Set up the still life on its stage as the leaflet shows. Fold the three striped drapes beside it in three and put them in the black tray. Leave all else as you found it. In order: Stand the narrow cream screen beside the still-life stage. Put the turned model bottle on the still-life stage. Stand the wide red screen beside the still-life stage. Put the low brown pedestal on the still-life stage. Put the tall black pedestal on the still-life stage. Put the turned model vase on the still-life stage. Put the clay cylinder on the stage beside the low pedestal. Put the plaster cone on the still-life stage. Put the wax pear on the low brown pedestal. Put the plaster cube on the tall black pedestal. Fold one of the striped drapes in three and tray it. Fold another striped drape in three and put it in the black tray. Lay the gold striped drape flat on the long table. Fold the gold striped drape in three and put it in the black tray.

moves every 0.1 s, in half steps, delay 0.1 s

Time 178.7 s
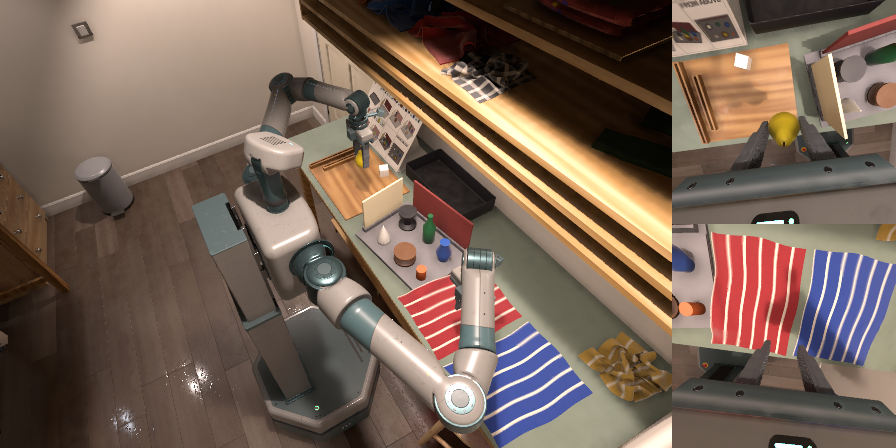C548 R569786405500600500544500410049e542729325 L501770567500600501544501410055e430710617

L548494371e628464460
L548498371e627468454
L549498372
L549498372
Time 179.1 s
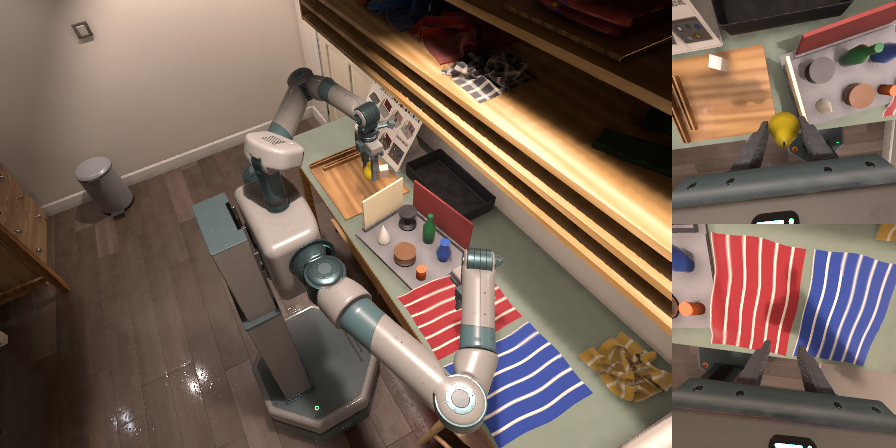C548 R569786405500600500544500410049e542729325 L509769547500600501544501410055e450704611

L551498373
L551498373
L548500373
L550504374e614484412
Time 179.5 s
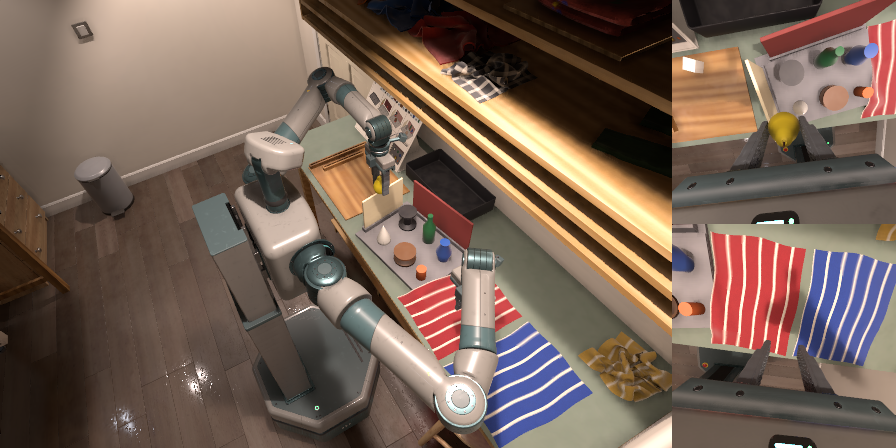C548 R569786405500600500544500410049e542729325 L517769527500600501544501410055e470700600

L549510376e607486409
L551526382
L549544388
L547568400
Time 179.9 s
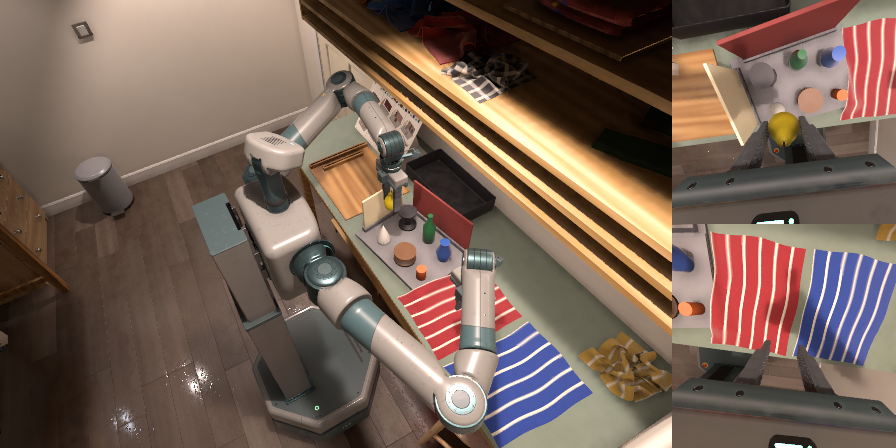C548 R569786405500600500544500410049e542729325 L525772507500600501544501410055e488698586

L543586412
L536602428
L530612443
L521614463
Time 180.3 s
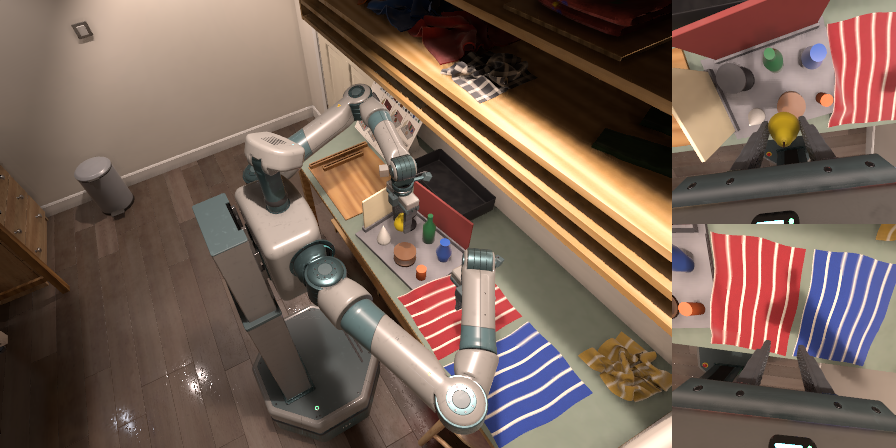C548 R569786405500600500544500410049e542729325 L532785493499600500544501410055e501704573

L510608478
L503594490e518560489
L499578497
L498558499
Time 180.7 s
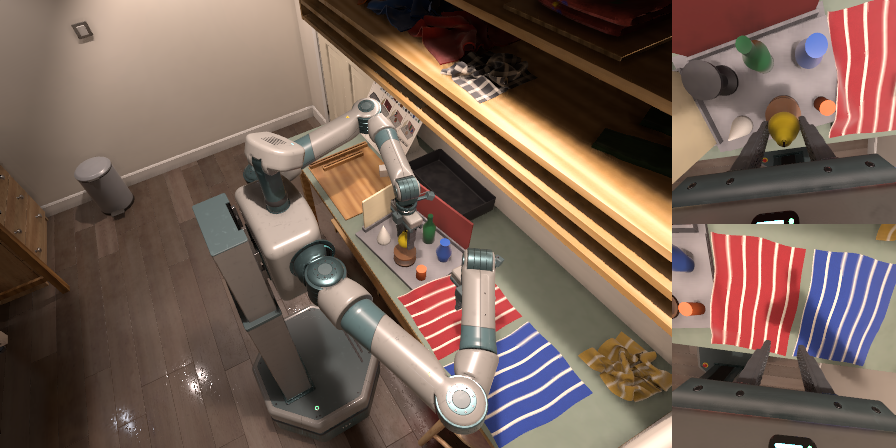C548 R569786405500600500544500410049e542729325 L534802490500600500544500410055e507716568

L497542501
L497524501
hold
hold
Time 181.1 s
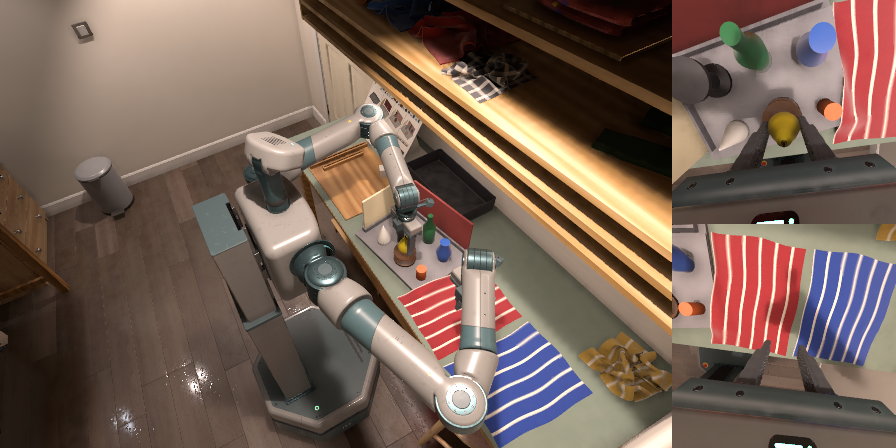C548 R569786405500600500544500410049e542729325 L534809489500600500544500410055e508721568

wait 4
L498498503
hold
hold
hold
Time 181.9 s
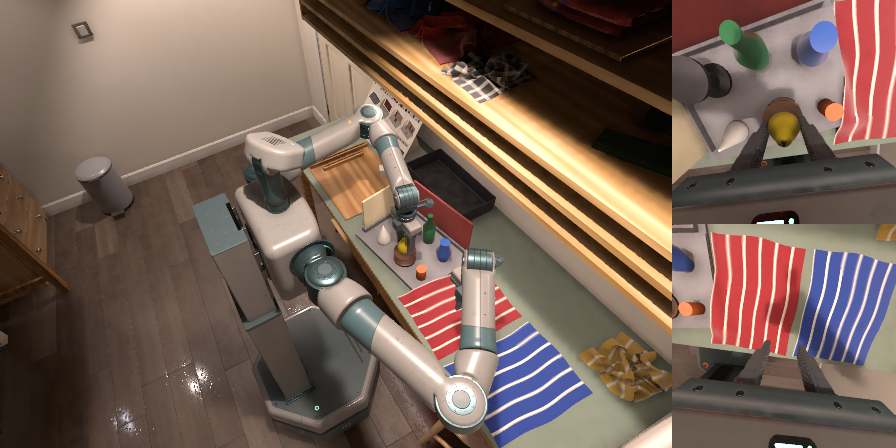C548 R569786405500600500544500410049e542729325 L534809490500600500544500410055e508721568

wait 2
L497500501
L496502503
L496504503
L496504503
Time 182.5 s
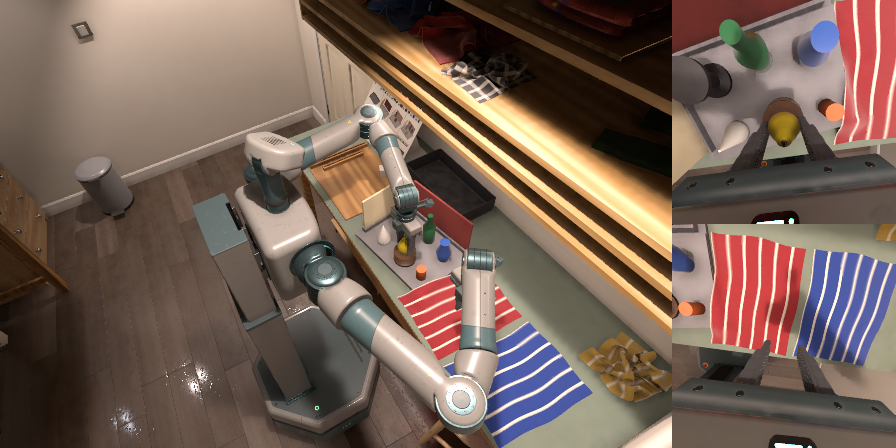C548 R569786405500600500544500410049e542729325 L534810490500600500544500410055e508722568

L497504501
L497504501
hold
L497502501
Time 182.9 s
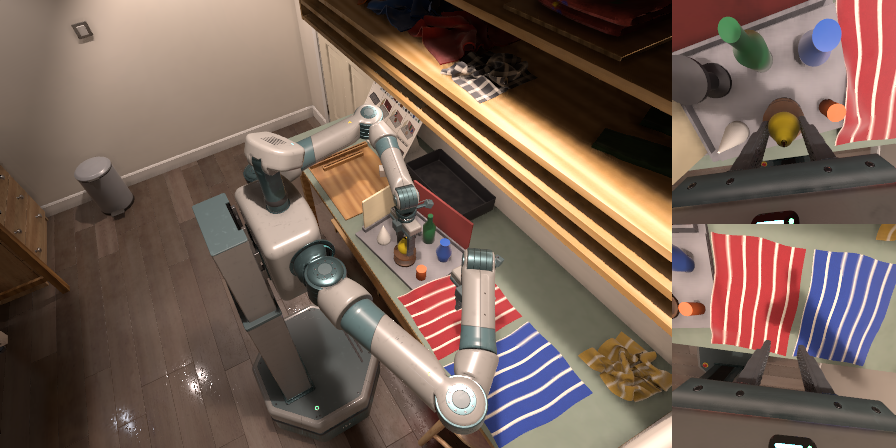C548 R569786405500600500544500410049e542729325 L534811490500600500544500410055e507722568

L497502501
L497504501
L497504501
L497498501
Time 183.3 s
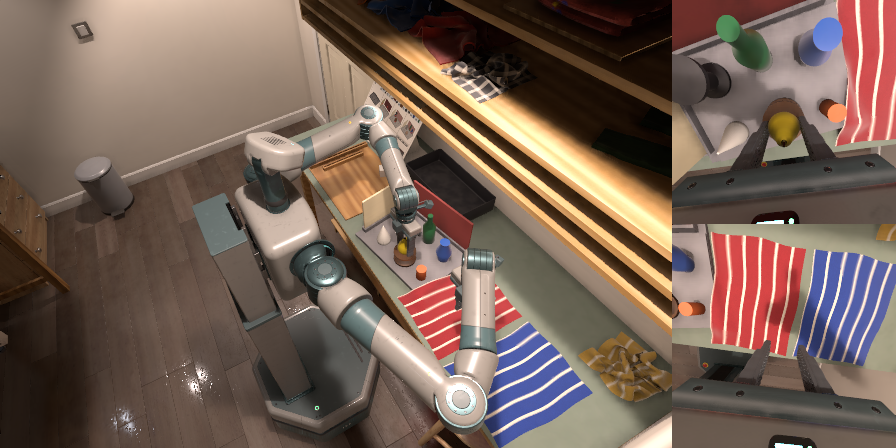C548 R569786405500600500544500410049e542729325 L534811490500600500544500410055e507723568

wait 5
L497498501500500500520
hold
hold
hold
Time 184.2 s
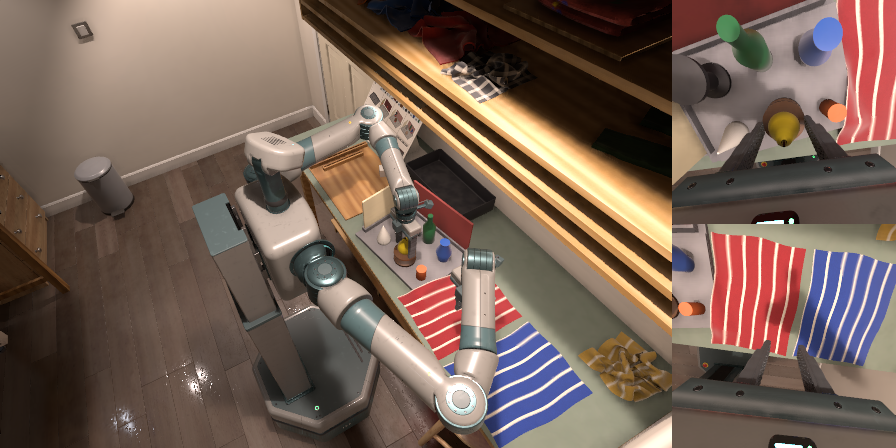C548 R569786405500600500544500410049e542729325 L534811490500600500544500410075e507723568

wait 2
L497490501
L497480501
L497464501
L497448501
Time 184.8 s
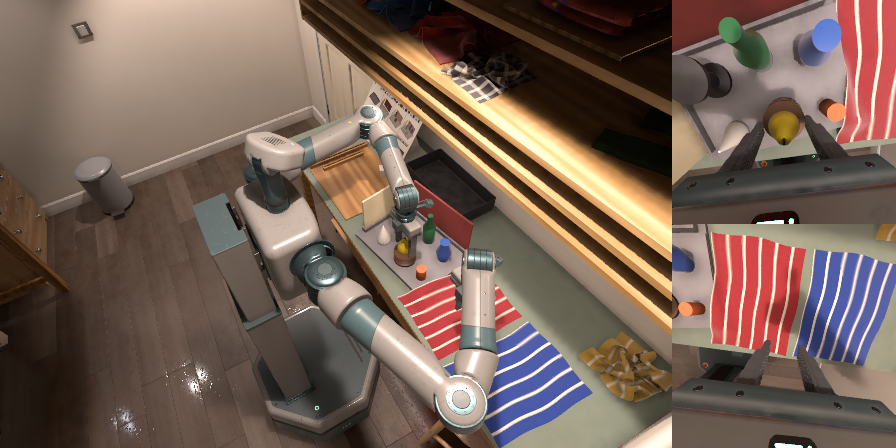C548 R569786405500600500544500410049e542729325 L534810490500600500544500410075e507722568

L497428501
L496412503
L495394509
L489386519
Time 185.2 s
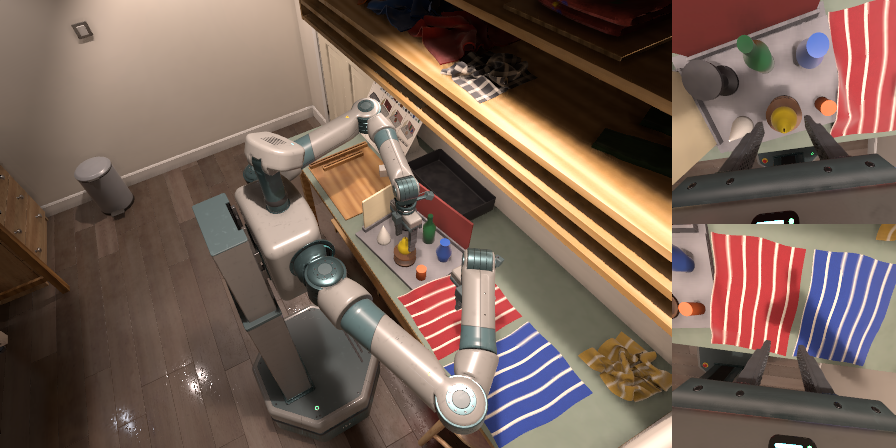C548 R569786405500600500544500410049e542729325 L534799490500600500544500410075e506716569

L480390544
L467404571500500500497e441442561
L457422593e424452579
L452434606
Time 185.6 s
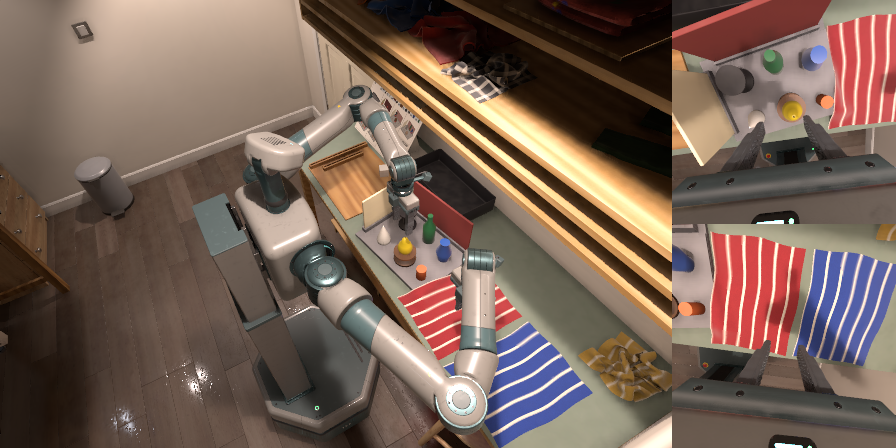C548 R569786405500600500544500410049e542729325 L530781499501600500544500410072e498704577

L449444611500502500500
L449454616500504500500
L448468620502506501500
L449482623501508503500
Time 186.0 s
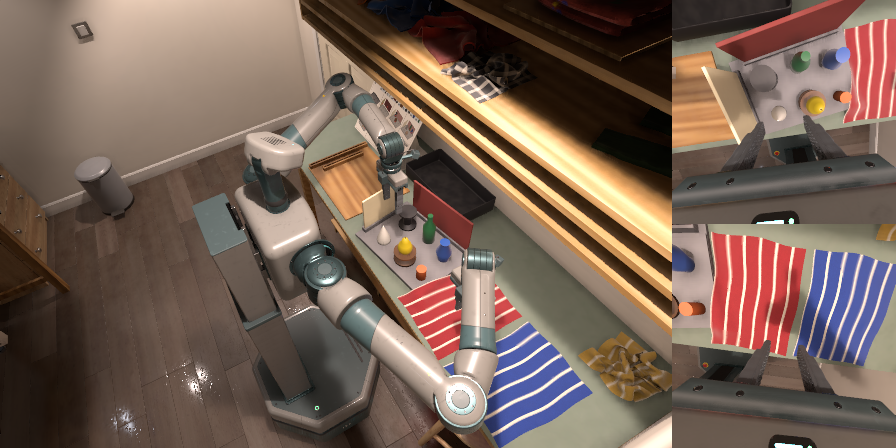C548 R569786405500600500544500410049e542729325 L524774515501600500543499410072e486701588

L449492623501510503500
L448498625501512503500
L448502625500512500500e383522569
L448502625500512500500
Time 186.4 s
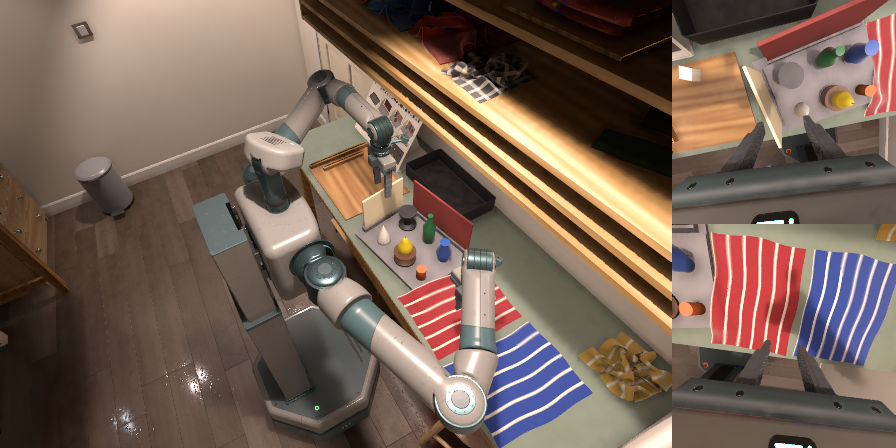C548 R569786405500600500544500410049e542729325 L517772534500600499537499407072e469704602

L452504627500512500500
L456506627502514501497
L464514629502514501500
L478520630503514499500
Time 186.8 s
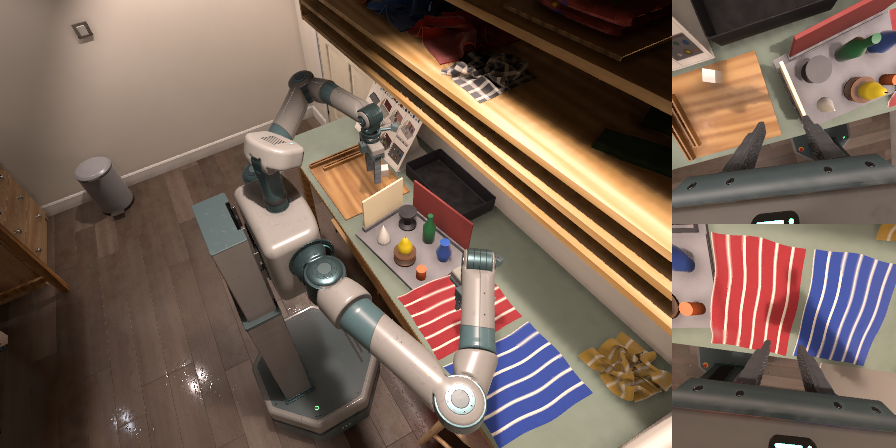C548 R568786405500600500544500410049e542729325 L510773553500600499531499405069e450708612

L495530628503516499500
L507538626503516499500
L521544622502516501500e464532512
L530548618502516501500e480528507
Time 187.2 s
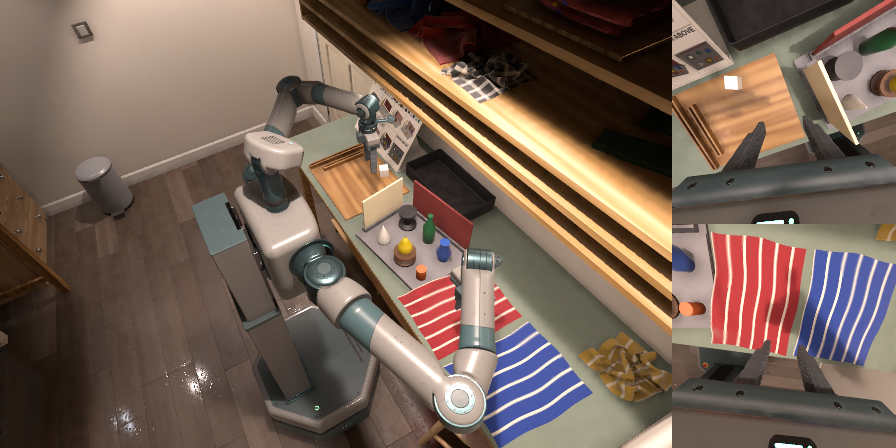C548 R568786405500600500544500410049e542729325 L509778573500600499522499403069e436714616

L535550616503516499500e494524503
L538552616503518499497
L540552617501518498500
L539554614501516498500
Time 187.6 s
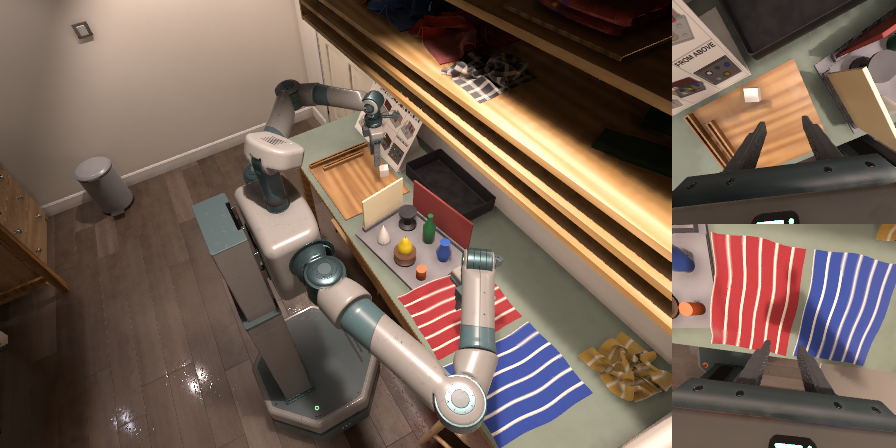C548 R569786405500600500544500410049e542729325 L515786591499600499513499401066e434718617

L539566607501514498500
L533580592503512499500
L528600569
L520612546504506497500e527546497
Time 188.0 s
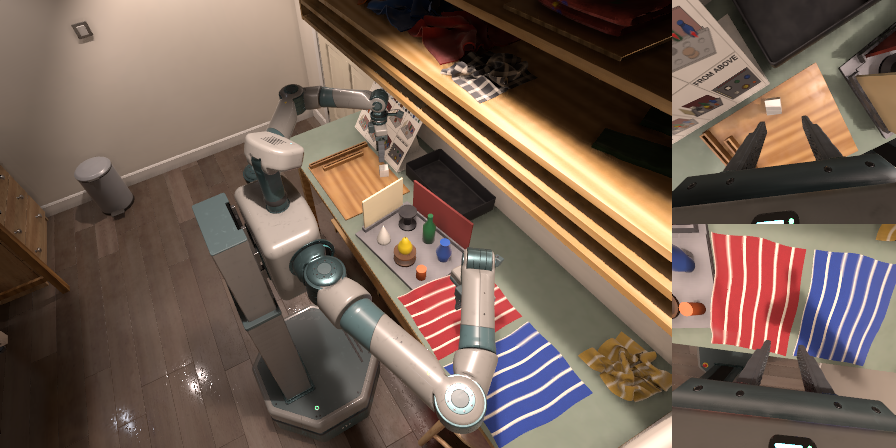C548 R569786405500600500544500410049e542729325 L521797608499600499506499400066e436723618

L516616525e525544496
L509608512
L504594505
L502576501
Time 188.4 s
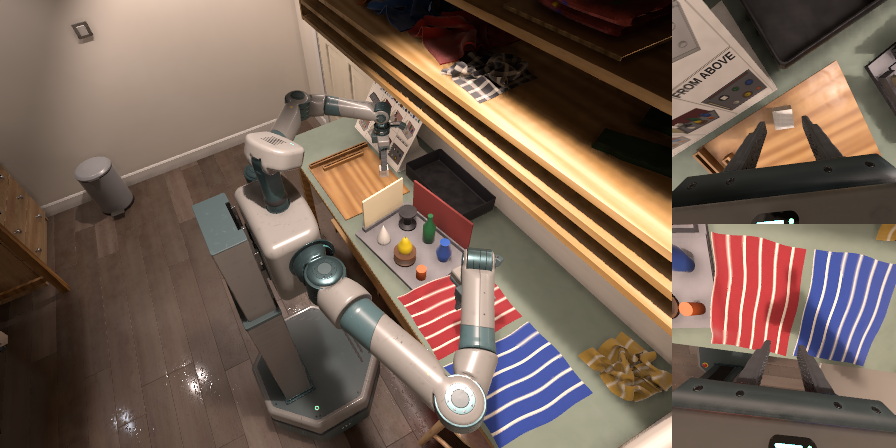C548 R568786405500600500544500410049e542729325 L523814613500600500504500400066e439730617

L501558498
L500542500
hold
L498510499
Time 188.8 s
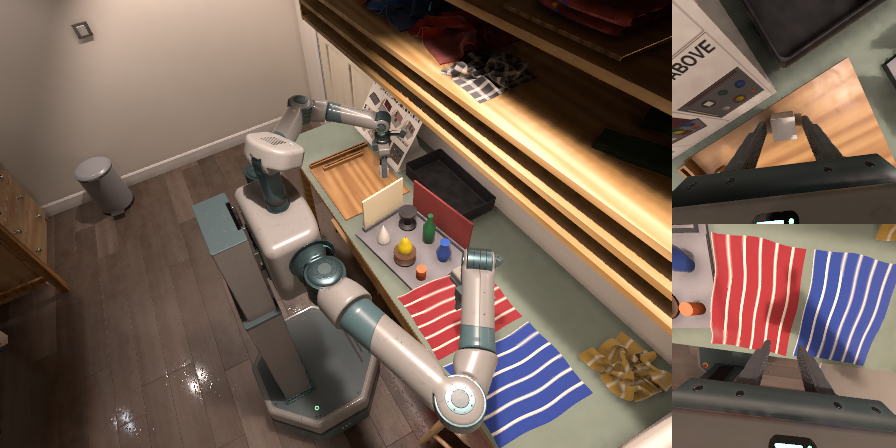C548 R568786405500600500544500410049e542729325 L523824613500600500504500400066e440735617

L498502499
hold
hold
L498498499500500500496
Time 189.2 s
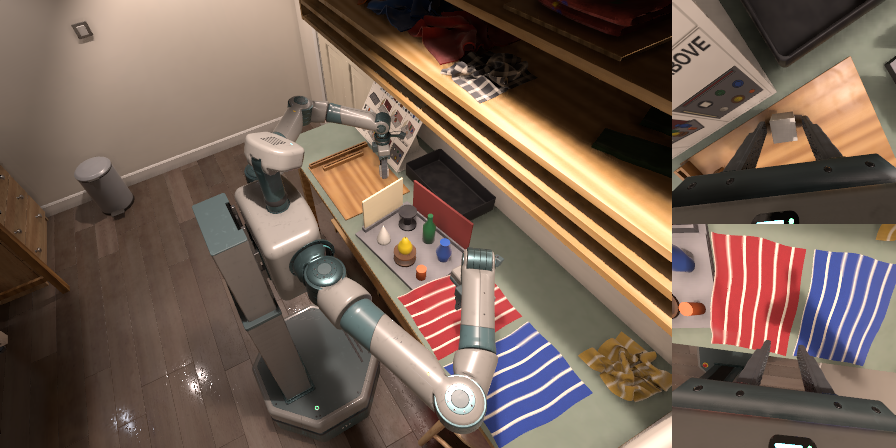C548 R568786405500600500544500410049e542729325 L523825613500600500504500400066e440736617

hold
L498498499500500500496
hold
L500498500500500500496
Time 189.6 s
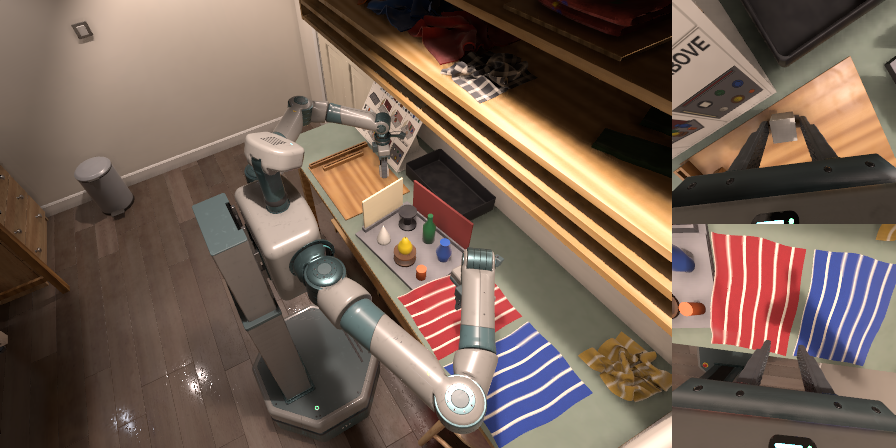C548 R569786405500600500544500410049e542729325 L523825613500600500504500400058e441736616

hold
L498498499500500500496
hold
L498498499500500500496
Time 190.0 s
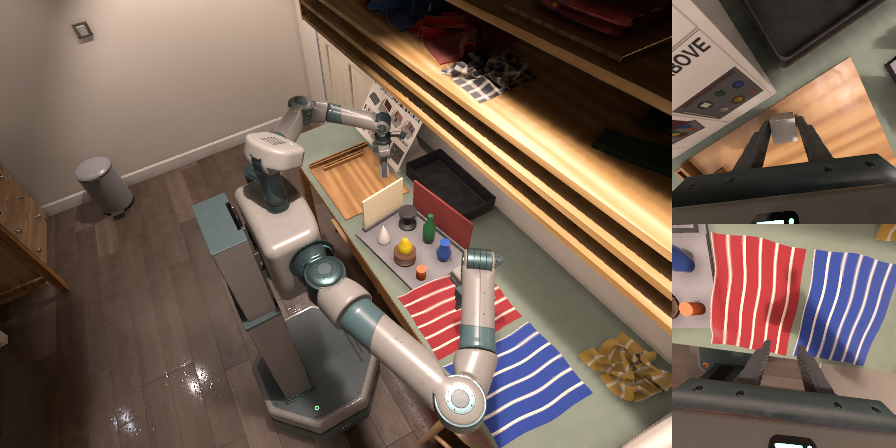C548 R569786405500600500544500410049e542729325 L523825613500600500504500400050e441736616

hold
L497498501500500500496
hold
L497498501500500500496
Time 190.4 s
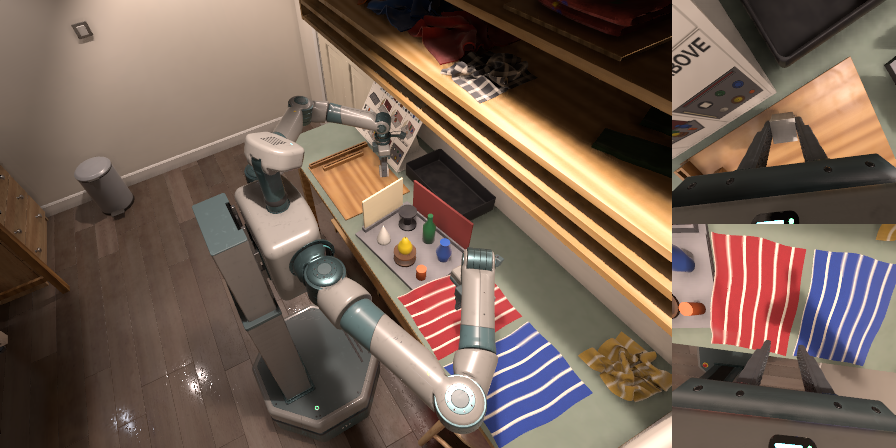C548 R569786405500600500544500410049e542729325 L523825613500600500504500400042e441736616

hold
L498498499500500500496
hold
L498498499500500500496
L498498499500500500505
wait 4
L499498497
hold
hold
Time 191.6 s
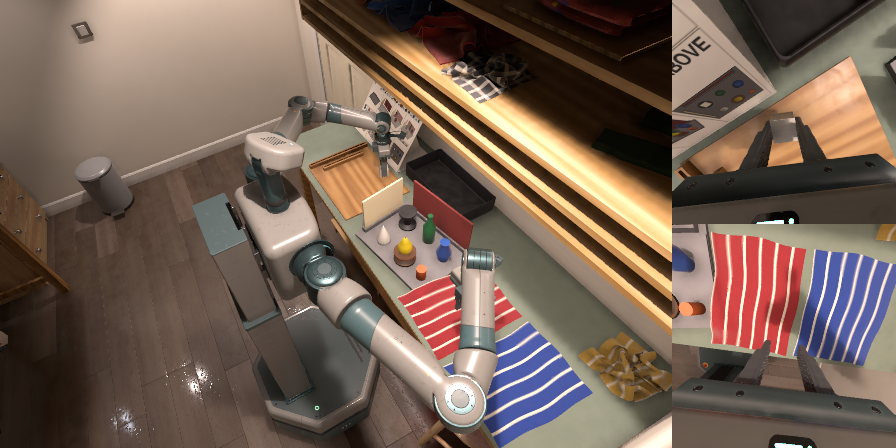C548 R568786405500600500544500410049e542729325 L523825613500600500504500400039e441736616

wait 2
L498492499
L498482499
L498466499
L497450501
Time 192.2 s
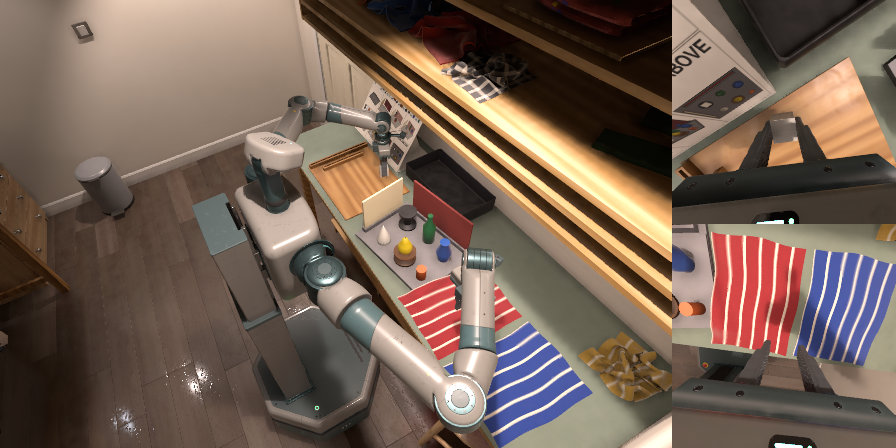C548 R569786405500600500544500410049e542729325 L524824612500600500504500400039e441736616

L498432499
L497416496e496460503
L493400487500498500500
L486392476500496500500
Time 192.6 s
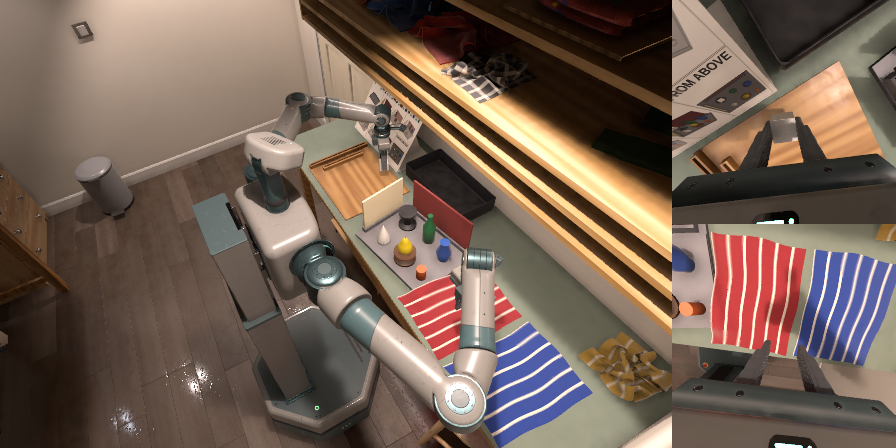C548 R569786405500600500544500410049e542729325 L523814612500600500504500400039e439732617

L478394458500490500500
L469400441500488500500
L463412424499484502500
L457422414497482501500
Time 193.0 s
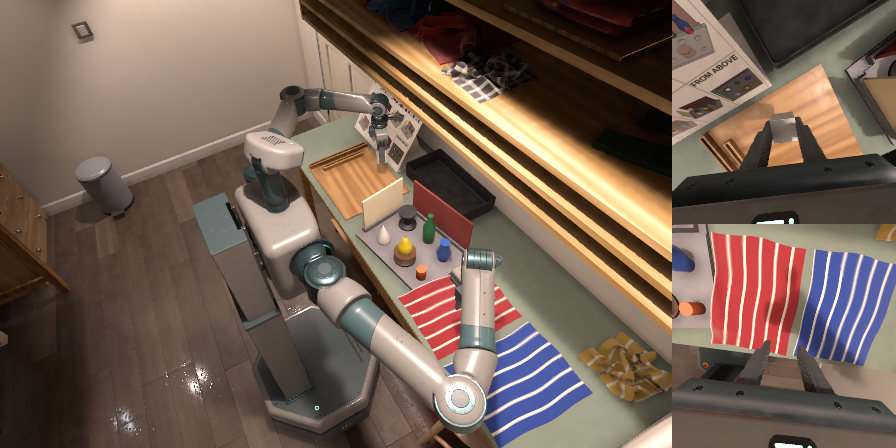C548 R568786405500600500544500410049e542729325 L520798606501600501509501400039e436725618

L454428407497480501500e481468501
L452432406497480501500e484468500
L453432405499480502500e489462499
L453434405499480502500
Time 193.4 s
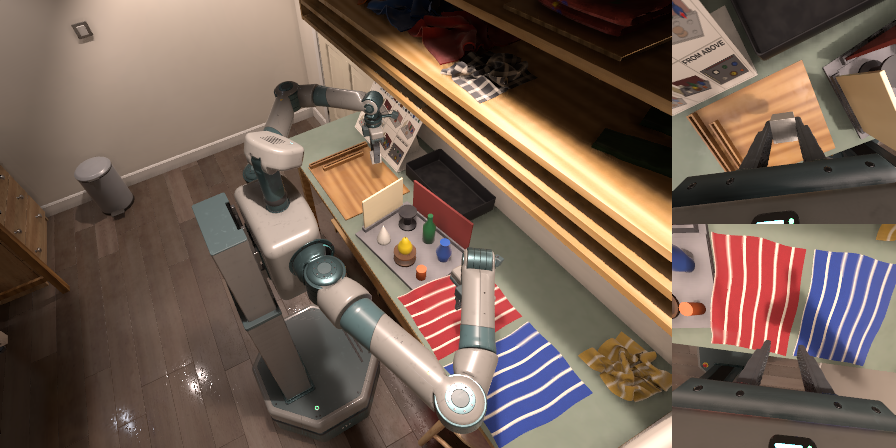C548 R568786405500600500544500410049e542729325 L513786592501600500519500402039e432720618

L454434403499480502500
L457436400499480502500
L468440395497480501500
L482448389497480501500
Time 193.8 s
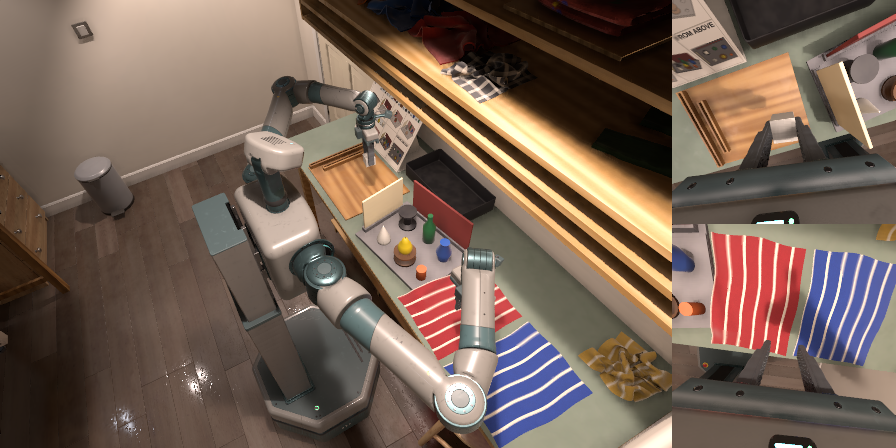C548 R568786405500600500544500410049e542729325 L507776577501600501530500404039e431714617

L500460385497480501500
L517472384499480502500e588460474
L533484383499480502500e604462467
L544490385500482500500e613464458
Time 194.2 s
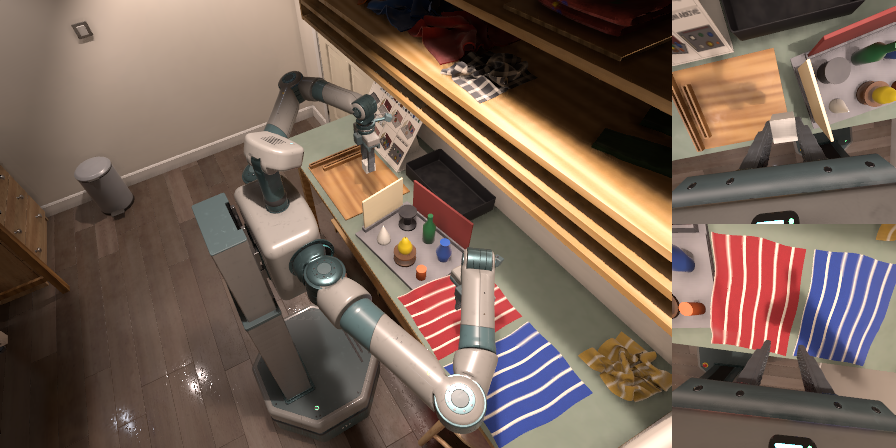C548 R568786405500600500544500410049e542729325 L507770560500600500540500408039e440709615

L549494385498482499500e614470452
L551496389498482499500e615476446
L551498389498482499500e613478442
L554502392498484499500e608480439
